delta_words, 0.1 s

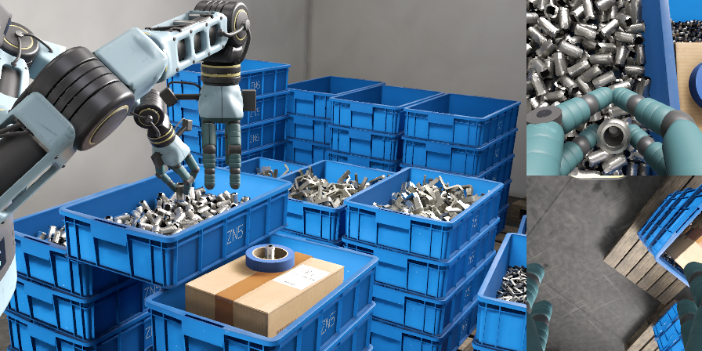R -61 303 1087, 0 100 0, -10 0 99, 112, tips 19 -66 131, 19 66 131, -19 66 131, -19 -66 131. L -175 489 1626, 29 87 40, 81 0 -59, 0, tips 19 5 131, 19 -8 131, -19 -17 131, -19 16 131. Camera 1271, 0 28 96, 100 -2 0

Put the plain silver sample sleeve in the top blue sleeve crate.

R tipaway 0 L left 29 down 48 away 27 ccw 2t500498499i500505499m500505498r500494498
